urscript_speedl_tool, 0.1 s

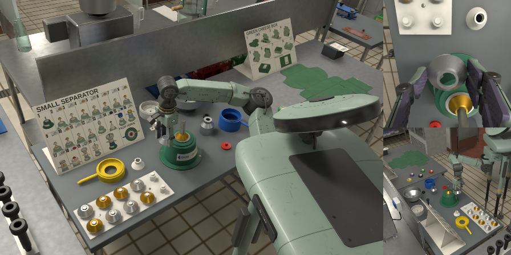R -34 945 1027, 0 100 0, -61 0 79, 56. Base. Camera 1130, 5 65 76, 100 -8 0

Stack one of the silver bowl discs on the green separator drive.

speedl(in_tool([-0.179, 0.052, -0.116, 0.00, 0.00, 0.00]), a=5)
rq_move(141)
set_base([0.000, 0.000, 0.00])
